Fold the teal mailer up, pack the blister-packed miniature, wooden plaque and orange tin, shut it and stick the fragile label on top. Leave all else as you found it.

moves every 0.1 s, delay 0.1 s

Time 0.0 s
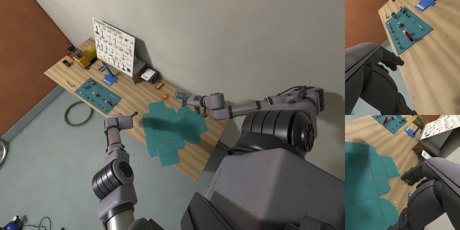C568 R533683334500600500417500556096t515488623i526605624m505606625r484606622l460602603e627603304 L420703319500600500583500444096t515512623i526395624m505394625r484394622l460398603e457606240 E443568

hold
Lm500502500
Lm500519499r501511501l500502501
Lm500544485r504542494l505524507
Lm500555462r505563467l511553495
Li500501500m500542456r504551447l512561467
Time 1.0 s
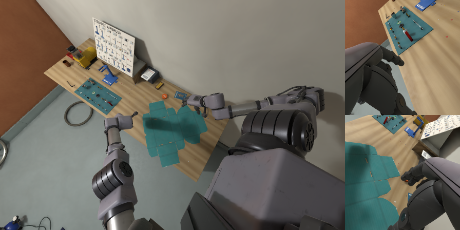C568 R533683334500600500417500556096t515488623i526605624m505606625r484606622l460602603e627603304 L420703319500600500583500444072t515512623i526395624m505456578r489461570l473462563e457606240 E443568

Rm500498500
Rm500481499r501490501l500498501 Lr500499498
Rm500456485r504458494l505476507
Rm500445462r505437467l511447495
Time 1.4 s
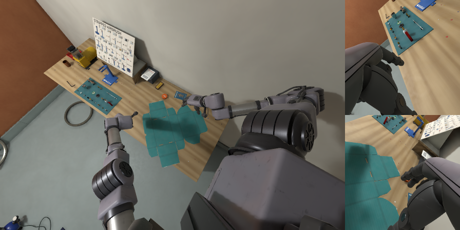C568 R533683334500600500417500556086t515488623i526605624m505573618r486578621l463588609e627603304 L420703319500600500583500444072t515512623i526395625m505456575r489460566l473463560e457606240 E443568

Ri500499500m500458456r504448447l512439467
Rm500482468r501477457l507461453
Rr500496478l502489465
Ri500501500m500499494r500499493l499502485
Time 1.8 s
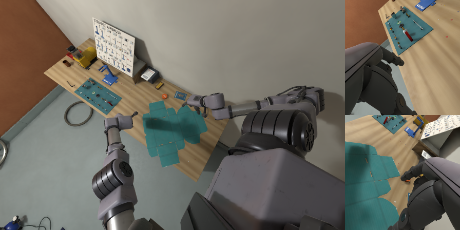C568 R533683334500600500417500556071t515488623i526604625m505544578r489540571l473537564e627603304 L420703319500600500583500444072t515512623i526395625m505456575r489460566l473463560e457606240 E443568

Rm500500496r500500495l500501494
hold
Rm500500498r500501498 L497501501501500501500
L493502501504500502500
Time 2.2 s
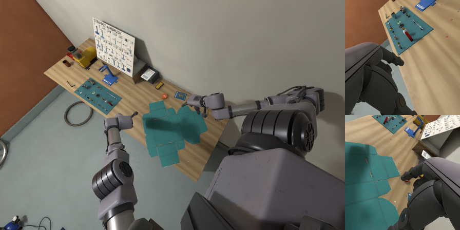C568 R533683334500600500417500556072t515488623i526605625m505544575r489540567l473537560e627603304 L420703319499600501583501444072t515512623i526395625m505456575r489460566l473463560e458607239 E443568

L490504501506500504500
L485505501508500505500
L482506500510500507500
L477506498512501509500e505525484
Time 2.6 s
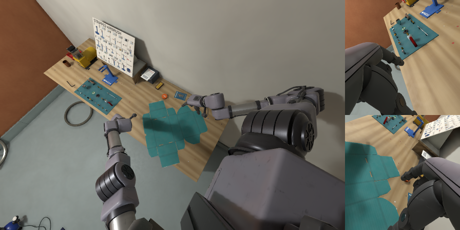C568 R533683334500600500417500556072t515488623i526605625m505544574r489540566l473537560e627603304 L414705320492599512583513445072t515512623i526395625m505456575r489460566l473463560e458612236 E443568

L476505496514501510500e508530480
L474504490514502511500
L474500486515503513500
L474497482516504514500
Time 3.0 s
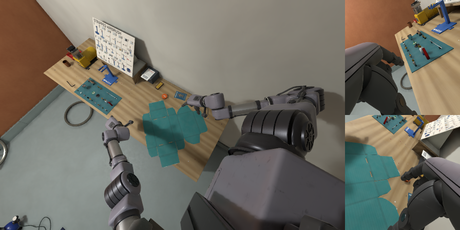C568 R533683334500600500417500556072t515488623i526605625m505544574r489540566l473537560e627602304 L401706316475590535575540448072t515512623i526395625m505456575r489460566l473463560e461625227 E443568

L478494476515506515500
L482490471514509516500
L490488464513511516500
L498486460511513515500
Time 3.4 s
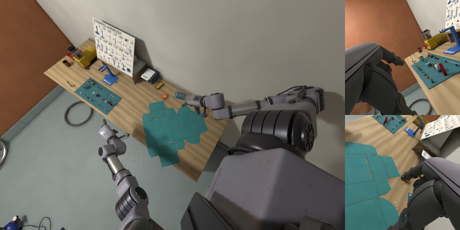C568 R533683334500600500417500556072t515488623i526605625m505544574r489540566l473537560e627602304 L393701304463575556556565449072t515512623i526395625m505456575r489460566l473463560e467638212 E443568

L509486456509517515500
L519487454506520514500
L528488452502522513500
L537490451499523512500
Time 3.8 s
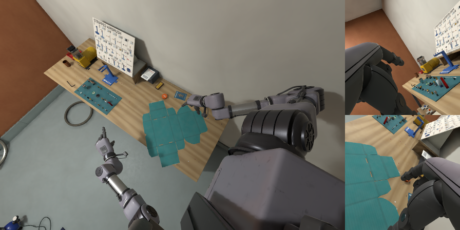C568 R533683334500600500417500556072t515488623i526605625m505544574r489540566l473537560e627602304 L403696285469564570526577441072t515512623i526395625m505456575r489460566l473463560e478649193 E443568

L544493450496525510500
L550496447492526508500
L553497446489526506500
L555499446487525504500
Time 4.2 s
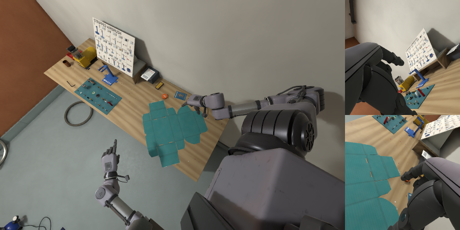C568 R533683334500600500417500556072t515488623i526605625m505544574r489540566l473537560e627602304 L421694266485569570497571430072t515512623i526395625m505456575r489460566l473463560e489653172 E443568

L555499445485524503500
L552498445483522502500
L548497446482520501500
L544496448483518500500
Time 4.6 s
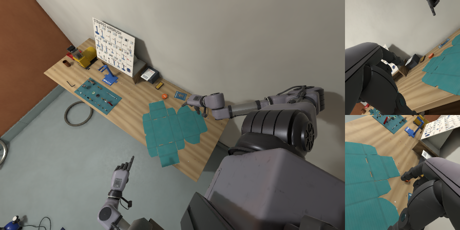C568 R533683334500600500417500556072t515488623i526605625m505544574r489540566l473537560e627602304 L444694241502585553470551420072t515512623i526395625m505456575r489460566l473463560e500651154 E443568

L539495452484516500500
L534494455484514500500
L529493460485512500500
L523492466487510500500
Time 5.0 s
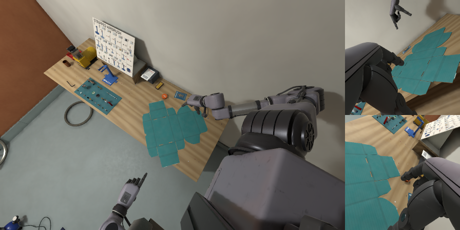C568 R533683334500600500417500556072t515488623i526605625m505544574r489540566l473537560e627602304 L459692221510595531453532418072t515512623i526395625m505456575r489460566l473463560e506647142 E443568

L518493473489507500500
L513494481492505500500
L509496487495504500500
L504498493497502500500
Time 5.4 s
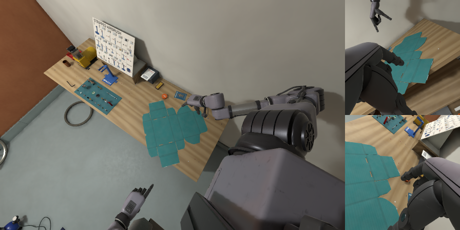C568 R533683334500600500417500556072t515488623i526605625m505544574r489540566l473537560e627602304 L466689211511598518445521419072t515512623i526395625m505456575r489460566l473463560e508644136 E443568

hold
hold
hold
L500500500
R499500497500498500500t500502501i500498501 Lt500498501i500502501
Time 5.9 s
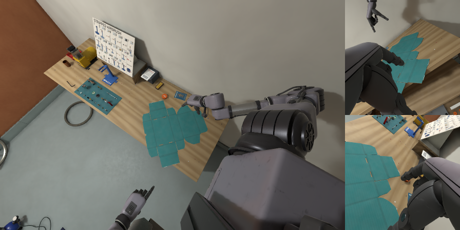C568 R533683334500600500417500556072t515488623i526605625m505544574r489540566l473537560e627603304 L466689210511598517446520419072t515512623i526395625m505456575r489460566l473463560e509644136 E443568

R496501489500491501500t500505502i500495502 Lt500495502i500505502m500500499r500500499
R493502481499484503500t500501500i500499500 Lt500499500i500501500
R492503477499481503500t500502501i500498501 Lt500498501i500502501
R492502477500481503500t500504501i500498500 Lt500496501i500502500
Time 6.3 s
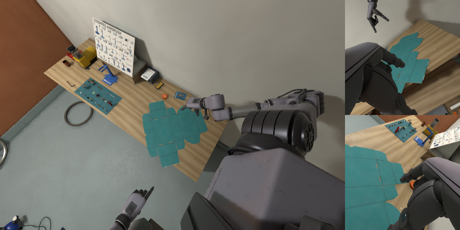C568 R531684327497600499408498539066t515491624i525600626m505544574r489540566l473537560e627605300 L466689210511598517446520419067t515509624i525400626m505456574r489460566l473463560e509644136 E443568

R491502477499481503500t500505501 Lt500495501r500500501
R492502478499481503500t500506500i500497499 Lt500494500i500503499
R492502478499480503500i500497500 Li500503500
R492503477499480503500t500503500i500496500 Lt500497500i500504500
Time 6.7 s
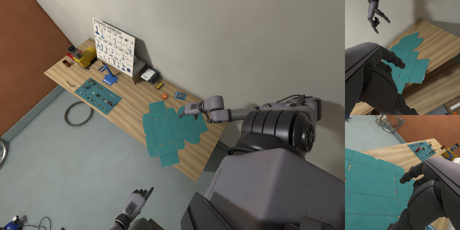C568 R527685317493600497401494511058t515497624i525597626m505544574r489540566l473537560e627608297 L466689210511598517446520419058t515503624i525403626m505456574r489460566l473463560e509644136 E443568

R492502478499481503500i500498500 Lt500495500i500505500
R491502477500481503500t500510501i499490501m500500499r500500498l500500498 Lt500495500
R492503477500480502500t500502500i500499500m500500501r500500499l500500499 Li500504500
R492503478499480502500t500503500i500498500m500500501r500500501l500500501 Lt500496497i500504498
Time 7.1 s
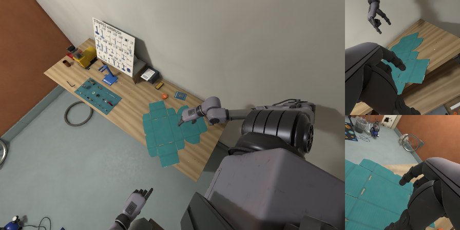C568 R523686306490599494403489479049t515503625i524591626m505544574r489540565l473537559e625614294 L466689210511598517446520419050t515497624i524409626m505456574r489460566l473463560e509644136 E443568

R492502479499481503500t500501498i500499499r500500501l500500501 L500500500501500499500t500495495i500505497
R491502478499481503500t500502498i500495496 Lt500495493i500505494
R491503477499480502500t500503496i500497497 L500500499500500500500t500496493i500504493
R492503478499480502500t500504493i500496493 Lt500496493i500504493
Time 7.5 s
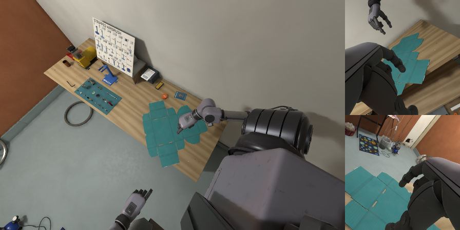C568 R519687296489599490413485453044t516506622i524587623m505544575r489540566l473537560e619623289 L466689210512598517446521419039t516490616i524417618m505456574r489460566l473463560e508644136 E443568

R492502478499481502500t500504493i500496493 Lt500495493i500504493
R491502478499481503500t500504493i500496493 Lt500495493i500505493
R491503478499481503500t500505493i500496493 Lt500495495i500505494
R492503478499481502500t500505493i500495493 Lt500497500i500503500r500500499
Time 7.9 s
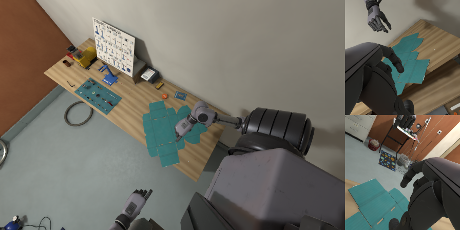C568 R515688287487598486430481431035t516512613i524580613m505544575r489540566l473537560e610635280 L466689210512598517446521419030t516484609i524423610m505456574r489460566l473463560e508644136 E443568

R492503477499481502500t500505495i500495495 Lt499500500i500500499
R492502481499483502500t500504499i500496499m500500499 Lt500500499i500501499
R496501490500490501500t500500499i500500499
R499500497t500501500i500498499 L500500501t500499499r500500501
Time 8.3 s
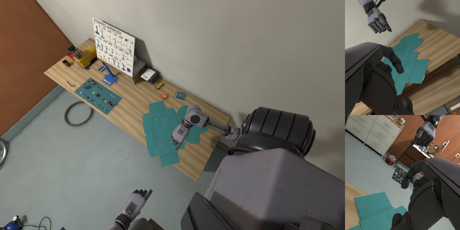C568 R513689280488598483446479419029t516516609i524576610m505544574r489540566l473537560e598643270 L466689210512598517446521419029t516484608i524424610m505456574r489460566l473463560e508644136 E443568

Rt500501499i500500499
Rt500501499
hold
B501502497
B502504492
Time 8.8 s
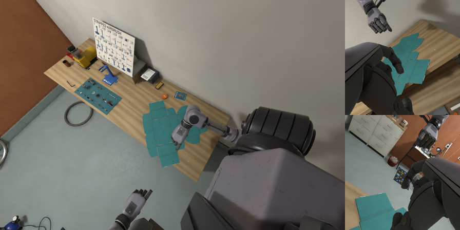C568 R513689280488598483446479419028t516517608i524576609m505544574r489540566l473537560e598643269 L466689210512598518446521419029t516483608i524424609m505456574r489460566l473463560e508644136 E443568

B503507487
B504510482
B505512477
B506515471
